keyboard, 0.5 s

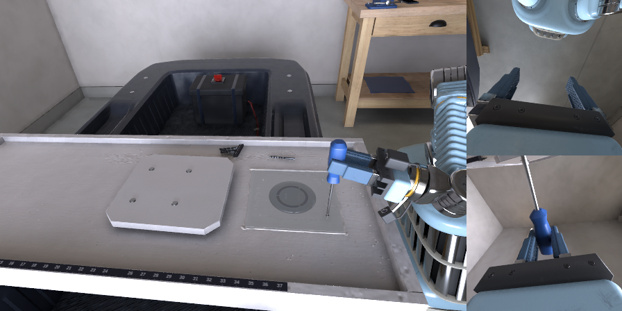R 174 358 458, -94 -19 28, -28 0 -96, 29. L 798 337 517, 0 100 0, 99 0 -13, 94. Camera 1298, -4 59 81, 100 7 0

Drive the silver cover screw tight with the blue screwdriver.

R> q22 x29
